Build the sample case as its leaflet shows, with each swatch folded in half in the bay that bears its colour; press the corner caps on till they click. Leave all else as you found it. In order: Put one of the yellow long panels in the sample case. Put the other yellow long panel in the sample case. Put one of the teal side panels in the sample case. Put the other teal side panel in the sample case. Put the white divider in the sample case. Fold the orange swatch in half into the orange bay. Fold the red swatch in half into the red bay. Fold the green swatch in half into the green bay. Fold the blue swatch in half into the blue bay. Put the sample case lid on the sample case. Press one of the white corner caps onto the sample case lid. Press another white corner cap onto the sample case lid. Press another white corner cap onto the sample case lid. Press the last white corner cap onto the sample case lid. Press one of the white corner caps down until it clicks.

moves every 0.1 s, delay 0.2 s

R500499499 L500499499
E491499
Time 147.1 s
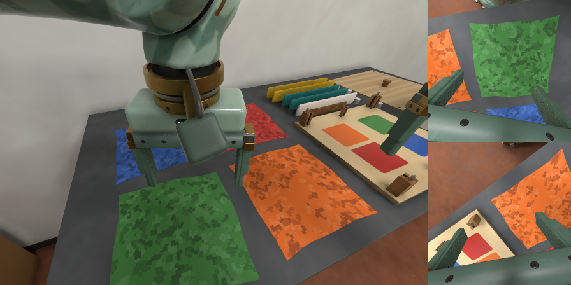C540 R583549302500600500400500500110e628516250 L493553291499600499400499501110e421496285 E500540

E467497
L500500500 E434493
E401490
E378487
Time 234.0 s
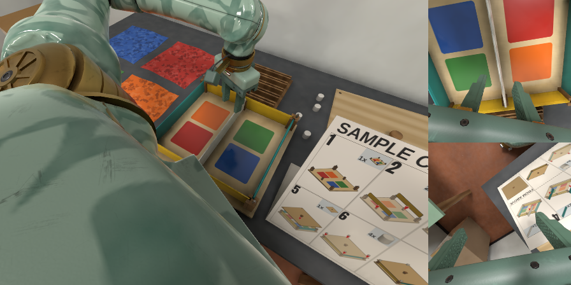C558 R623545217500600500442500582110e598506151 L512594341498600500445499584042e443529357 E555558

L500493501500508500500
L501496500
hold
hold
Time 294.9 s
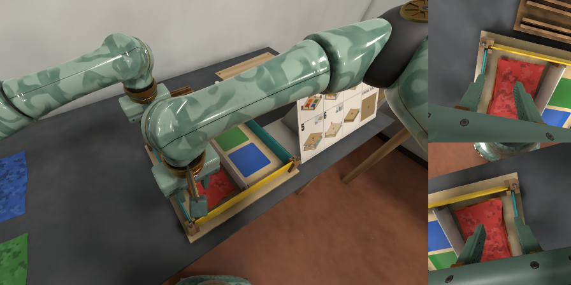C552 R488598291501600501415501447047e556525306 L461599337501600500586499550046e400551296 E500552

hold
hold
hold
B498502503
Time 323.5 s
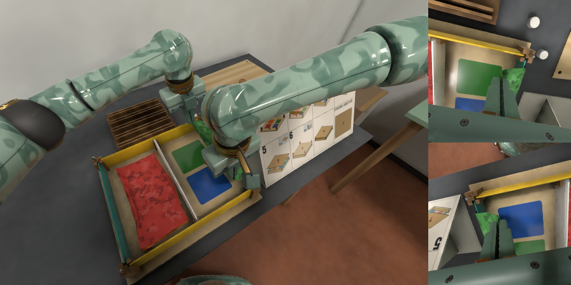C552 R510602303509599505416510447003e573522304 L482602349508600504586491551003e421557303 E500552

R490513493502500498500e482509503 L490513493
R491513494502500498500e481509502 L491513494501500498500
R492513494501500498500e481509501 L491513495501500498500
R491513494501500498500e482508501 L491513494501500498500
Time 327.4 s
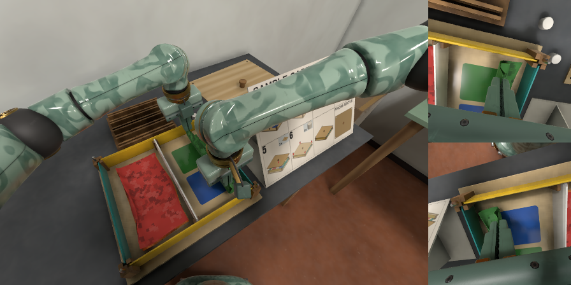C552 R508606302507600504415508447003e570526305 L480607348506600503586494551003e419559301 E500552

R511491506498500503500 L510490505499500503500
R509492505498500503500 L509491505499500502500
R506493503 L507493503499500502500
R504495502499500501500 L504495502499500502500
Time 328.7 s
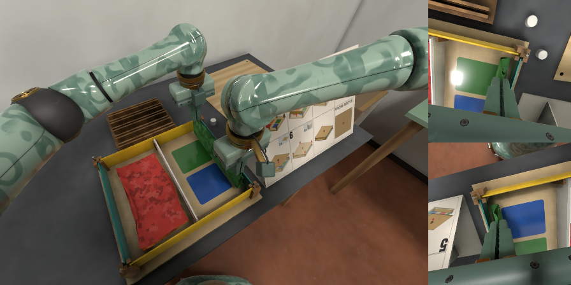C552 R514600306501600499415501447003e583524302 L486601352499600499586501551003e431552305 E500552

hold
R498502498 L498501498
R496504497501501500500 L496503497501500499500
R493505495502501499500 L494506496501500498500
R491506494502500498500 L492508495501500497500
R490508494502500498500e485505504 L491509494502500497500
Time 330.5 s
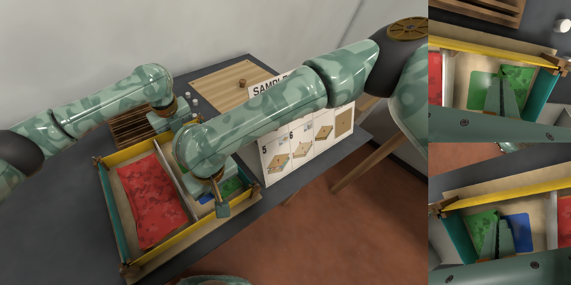C552 R501614298514599509416517448003e559529307 L473615344515599508585483550003e409566295 E500552

R492510494502500498500 L492511494502500498500
R492511494502500498500 L492511494502500497500
R492511494502500498500 L492511494
R492509495501500498500 L492510495501500498500
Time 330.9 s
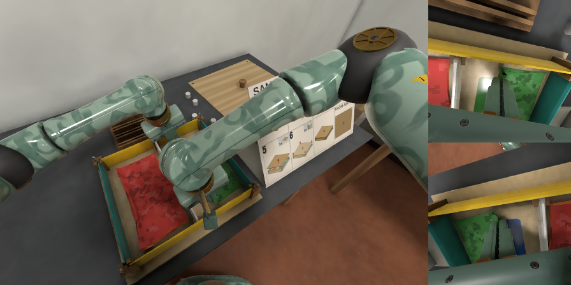C552 R497619295518598512417522449003e550532306 L470620342518598511584479550003e404570291 E500552

R494508496501500498500 L493508496501500498500
R495507497 L496506496
R496505497 L497505498501500499500
L498503499
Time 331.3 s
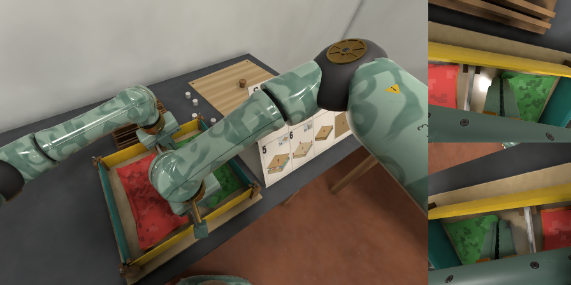C552 R494623294521597513418525449003e544534305 L467624340522597512583475549003e400573287 E500552

hold
hold
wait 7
R500500499500500499513 L499501499500500501512
hold
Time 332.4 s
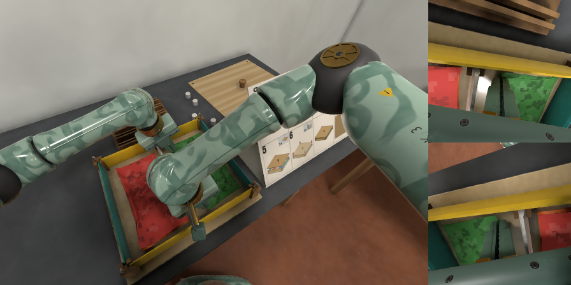C552 R494624293521597513418525449003e542535305 L466625340523597513583474549003e399574285 E500552

hold
hold
hold
hold
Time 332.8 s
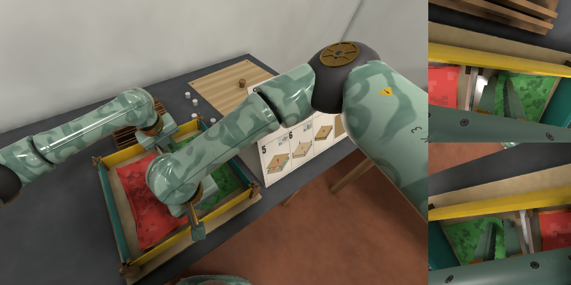C552 R494624293522597513418526449015e541535305 L466624340522597513583474549014e398574285 E500552

R497497499500500501500 L497497497499500501500
R495491498 L495491496
R494482497499500502500 L494482496499500502500
R494476497498500503503 L495477496498500503503
R497473498497500505500 L497473497497500505500
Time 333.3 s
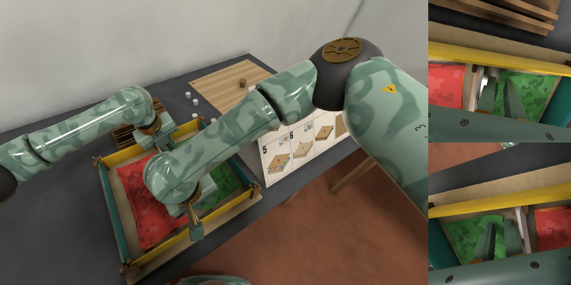C552 R493621293521597513418525449016e542534305 L465622339521597512583475550015e398572285 E500552

R499472499496500507504e522489503 L498471498495500507505
R500472500495500508500 L500471499495500508500
R501472500495500508516 L502472500495500508515
R502475501496500507500 L503474500495500508500
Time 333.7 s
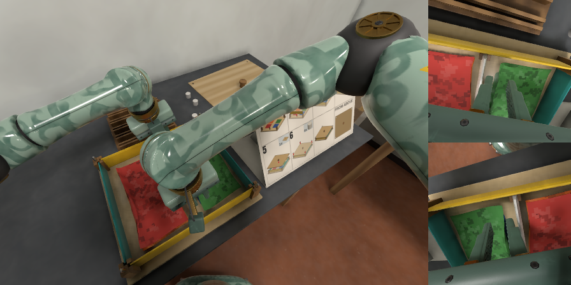C552 R491610292513599508416515448023e547528305 L463611338513599507585485551023e398565290 E500552

R503478501496500506508 L503477501495500507508
R503483502496500505500 L503483501496500506500
R502488501497500504500 L502488501497500504500
R501494500 L501493500
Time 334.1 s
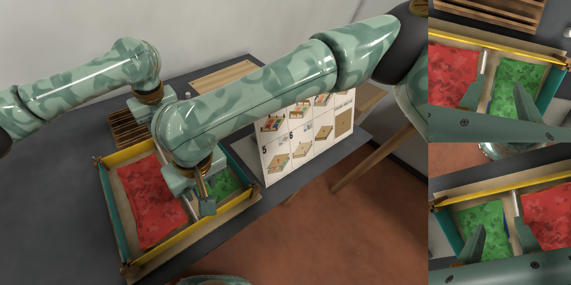C552 R492599292503600502415503448047e557524306 L464600338502600501586498551046e403555297 E500552

L500497500
R500500499500500500500
R500500500
hold
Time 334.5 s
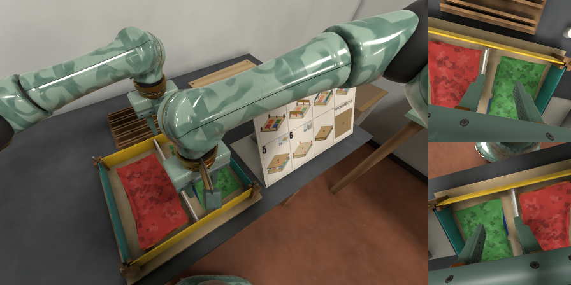C552 R492597293500600500415500447047e561523306 L465598339500600499586501551046e405551299 E500552

B500504505
B500512515
R498500499500500500500 B500521525
L497500499500500500500 B499529535
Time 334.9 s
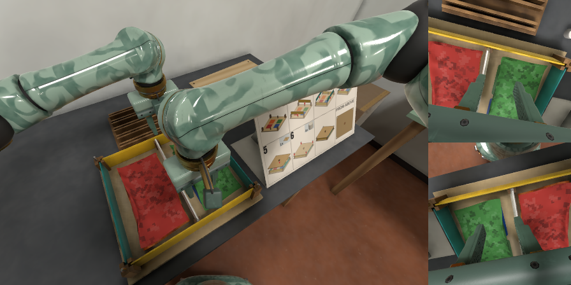C552 R492597293500600500415500447047e561523305 L464598339499600499586501551046e405551299 E500552

B499536544
B499542553
B498548560
B497553565
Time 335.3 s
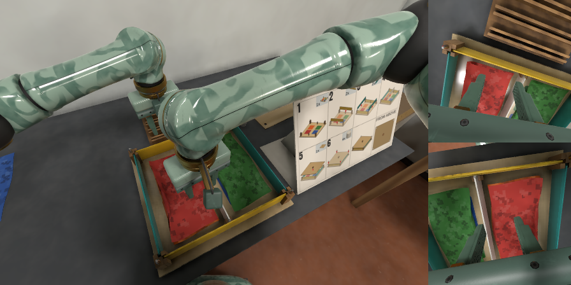C552 R492597293499600500415500447047e565523304 L465598339499600499586502551046e409551300 E500552

R499499499 B497557570
B497559573
B496559574
B496559573
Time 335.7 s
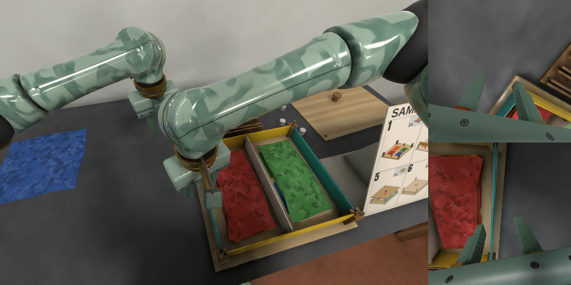C552 R492597293500600500415500447047e567523304 L465598339499600499586501551046e411551301 E500552

B497558571
L500499499 B498555568
B498551564
B498546557
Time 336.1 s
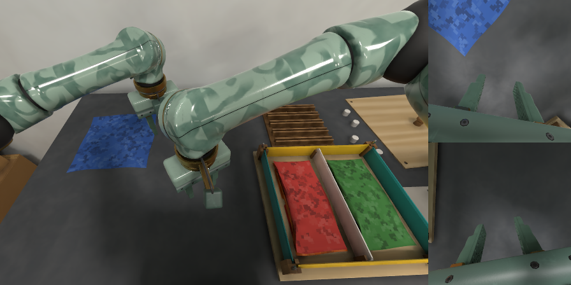C552 R492597293500600500415500447047e567523304 L465598339499600499586501551046e411551301 E500552

B498541550
B499533541
B499525532
B500518522
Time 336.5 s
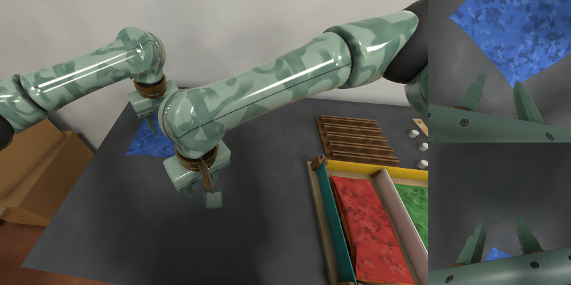C552 R493597293500600500415500447047e565523305 L465598339500600499586501551046e409551300 E500552

B500509511
hold
hold
hold
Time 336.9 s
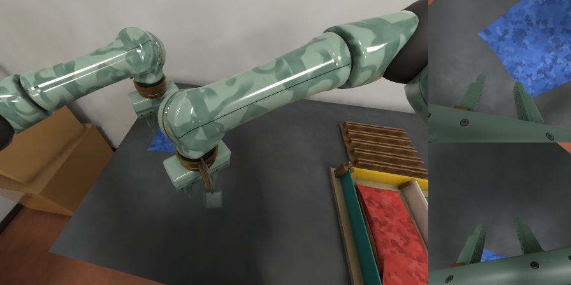C552 R493597293500600500415500447047e562523306 L465598339500600499586501551046e406551299 E500552

hold
R499500501 L499500500
R502501508500497500500 L499501503500497500500
R505502518500493500500 L497502507500493500500
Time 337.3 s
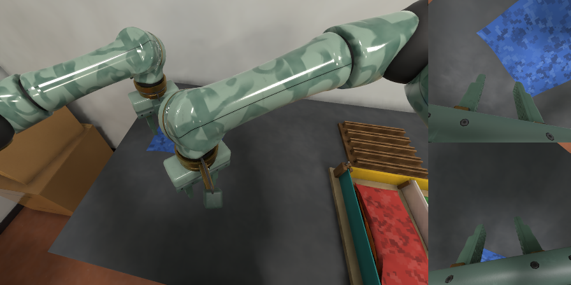C552 R492597293500600500415500447047e562523306 L465598339499600499586501551046e406551299 E500552

R506504529500489500500 L493504512500489500500
R507505538500486500500 L491505516500486500500
R508506543500484500500 L490506519501484500500
R509507545501483499500 L491506519501483500500
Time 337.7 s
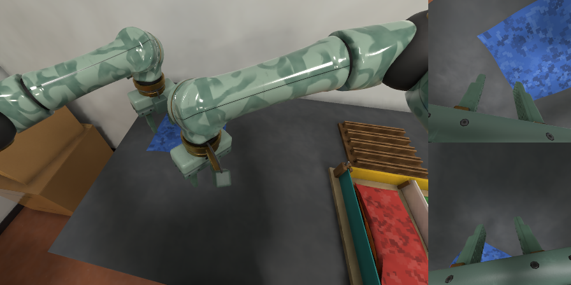C552 R494599302500600500422500437047e564526306 L463599343499600498579501561046e406551299 E500552

R509507546501482499500 L490506519500482500500
R509506546501482500500 L490506519500482500500
R509506546501483500500 L490506519501483500500
R509506545501483500500 L490506520501483501500
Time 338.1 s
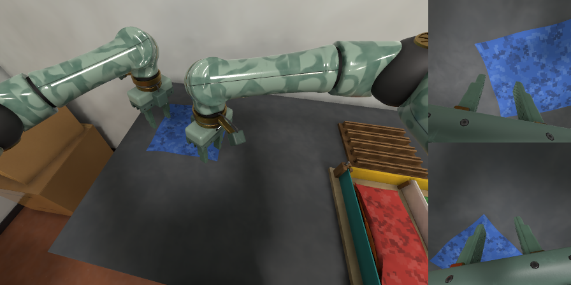C552 R498601322500600499441500419047e567533306 L459602351500600498561502579046e408551300 E500552

R508506545500483500500 L490506519501483500500
R508507546500483500500 L490506519501483500500
R508508545501482500500 L491508519501483500500
R508510542501483500500 L493509518501484500500
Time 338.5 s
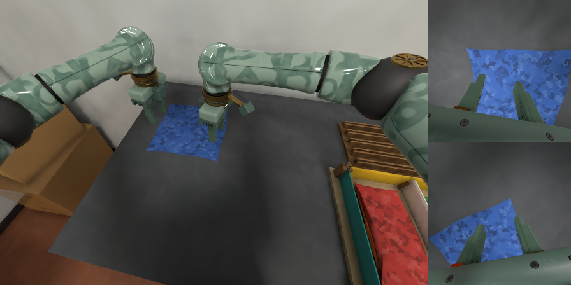C552 R501604342500600499463499407047e565540307 L454605360500600499538501592046e412552301 E500552

R506516533501489500500 L495516516500489500500
R504523523502495500500 L497523515500495500500
R501523514502498500500 L499523511
R500518508 L501517507501500501500
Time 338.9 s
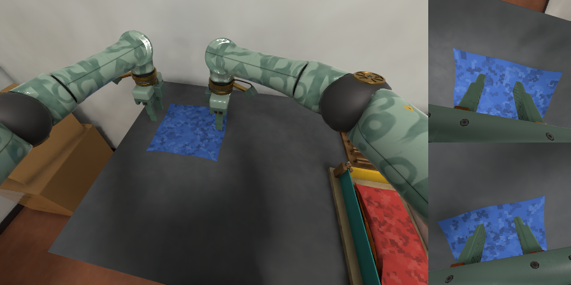C552 R504610358501600499482499402047e555547306 L452611368500600499520501598046e418553303 E500552

R499509503 L501509503
hold
R500499500
hold
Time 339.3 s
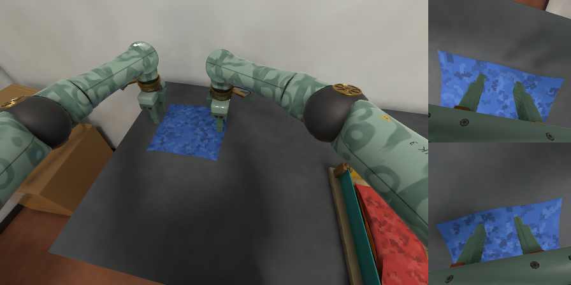C552 R505616361500600500483500401047e549551305 L452618370499600499519501598046e425555304 E500552

R500500500
R500502500 L500502500
R499504500 L500504500
R499507501 L501507500
R500509501 L501509501
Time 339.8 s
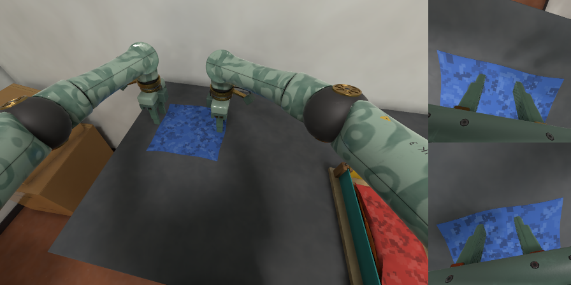C552 R505617361500600500483500401047e549551305 L452618371499600499519501598046e425555304 E500552

R500510501 L501511501
R500511501500501500500 L502511501500500499500
R499511501 L501511502
R499511501 L500511501
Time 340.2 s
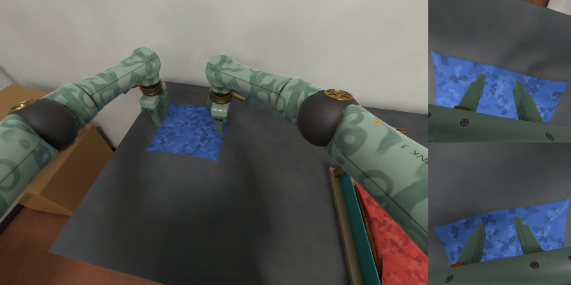C552 R504621362500600500483500401047e546553304 L452622371499600499519501598046e427557304 E500552

R500510500 L501510500
R500509499 L500509500
R500507500 L500506500
R500504500 L500504500
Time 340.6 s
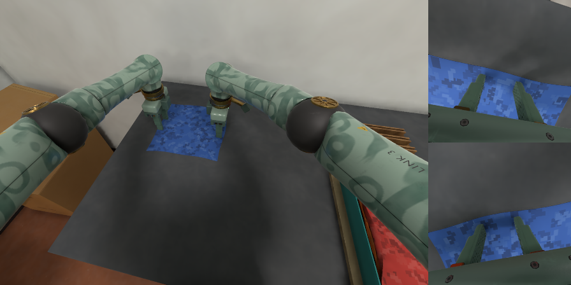C552 R504626363500600500482500402047e542556302 L452627372500600499519501598046e431559304 E500552

R500503499 L500502500
hold
hold
R500502500
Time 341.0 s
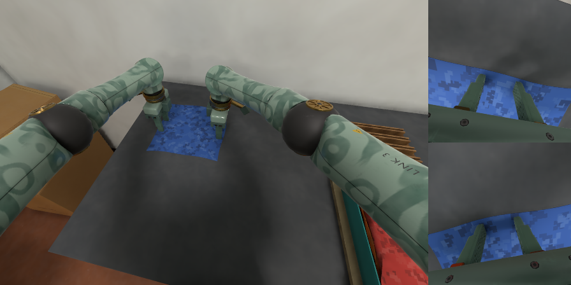C552 R504627363501600501482501402046e540557302 L452629372500600500519500598046e432559304 E500552

R500501500500500500490 L500501500500500500490
hold
hold
hold
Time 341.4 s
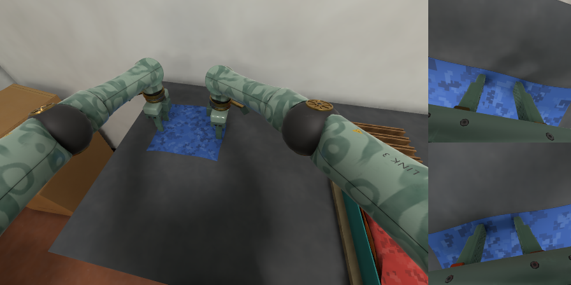C552 R504627363501600501482501402039e541556302 L452629372500600500519500598046e432559304 E500552

R500501500499500500490 L500501499500500500490
hold
hold
hold
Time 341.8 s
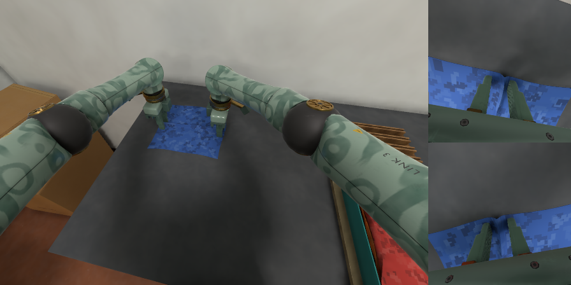C552 R504627363501600500482501402027e540556302 L452629372500600500519500598026e432559304 E500552

R500501499500500500490 L500501500499500500490
hold
R500501499500500500497
L500501499
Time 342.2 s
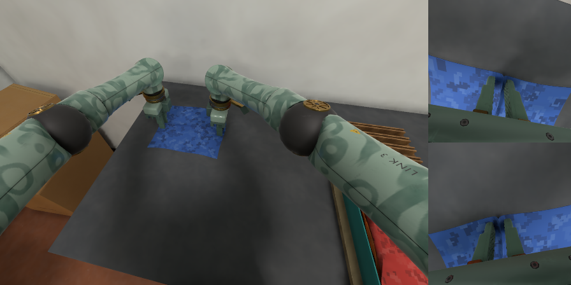C552 R504627363501600500482501402017e539556302 L452629372500600500519501598016e433559304 E500552

hold
hold
hold
hold
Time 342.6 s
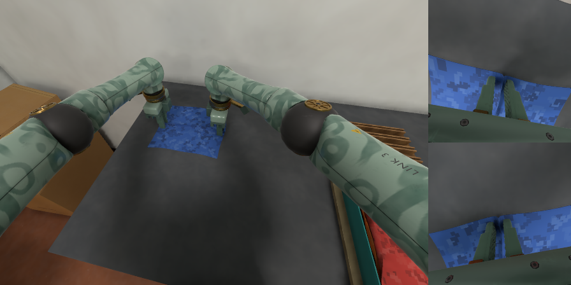C552 R504627363501600501482501402014e540556302 L452629372499600499519501598016e433559304 E500552

R500501499500500500503
hold
hold
R500501499500500500497
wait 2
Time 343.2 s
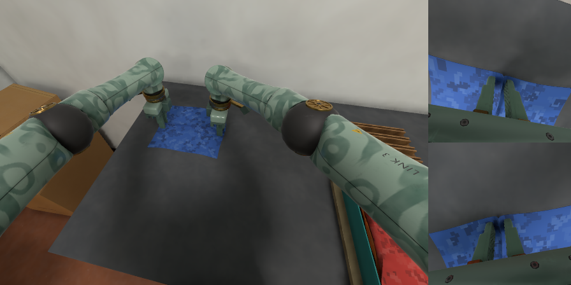C552 R504627363501600501482501402017e540556302 L452629372499600499519501598016e433559304 E500552

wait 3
R500501500500500500503
hold
hold
R500501499499501501497
